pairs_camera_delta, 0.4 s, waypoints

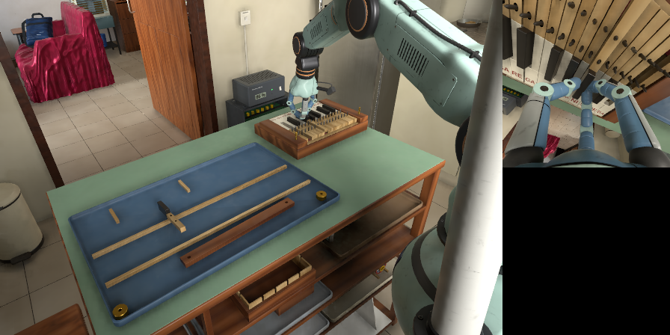R 170 -181 1215, 1 73 69, -83 39 -40, 7, tips 0 -17 146, 6 5 145, -7 5 144. Base. Camera 1415, -5 -84 -55

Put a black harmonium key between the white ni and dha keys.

position x=-3 y=-12 z=-10 grip=+14 thumb thumb_x=+0 thumb_y=-8 thumb_z=+0 index index_x=+10 index_y=+5 index_z=+1 middle middle_x=-9 middle_y=+5 middle_z=+1 | base forward=+0 left=+0 turn_left=+0.0
